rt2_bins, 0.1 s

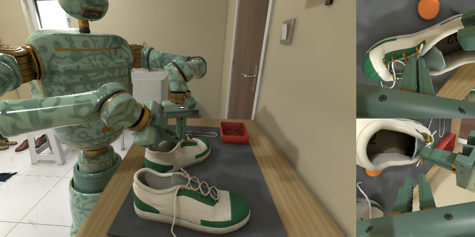R 539 -15 152, 8 77 -64, -37 62 69, 11. L 517 61 114, 6 -1 -100, -69 -73 -4, 1. Base. Camera 871 -385 406, -59 72 -37, 77 64 0

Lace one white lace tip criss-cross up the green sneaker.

0 130 136 125 124 129 128 230 129 128 127 110 120 126 254 128 128 128
